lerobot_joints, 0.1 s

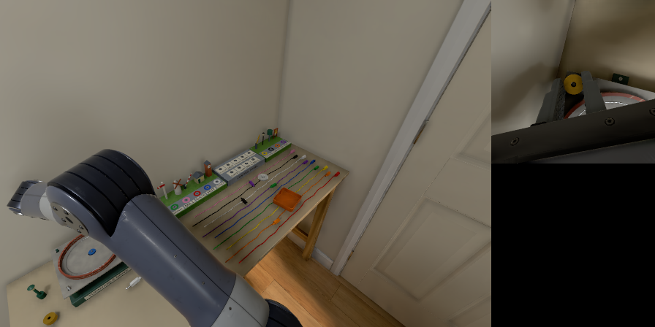R joints -24 47 63 -30 68 93, 618 138 868, 24 -40 -89, -85 -53 1, 24. Torso joints 390. Base. Camera 6 97 1428, 59 -52 -62, -66 -75 0
{"j1.pos": -24.1, "j2.pos": 47.4, "j3.pos": 63.4, "j4.pos": -29.7, "j5.pos": 68.2, "j6.pos": 92.9, "grip.pos": 22, "t1.pos": 390.0, "forward.pos": 0.0, "left.pos": 0.0, "turn_left.pos": 0.0}

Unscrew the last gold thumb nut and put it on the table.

{"j1.pos": -24.1, "j2.pos": 47.4, "j3.pos": 63.3, "j4.pos": -29.7, "j5.pos": 68.0, "j6.pos": 93.2, "grip.pos": 12, "t1.pos": 390.0, "forward.pos": -0.1, "left.pos": 0.2, "turn_left.pos": 0.0}
